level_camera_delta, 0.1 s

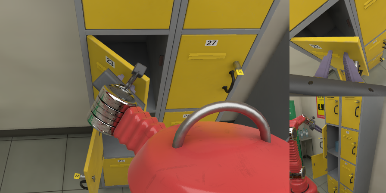R -15 610 526, 7 62 78, 74 50 -46, 32. Camera 1410, 5 78 62, 100 -7 0

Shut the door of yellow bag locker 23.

R540506531504498512500
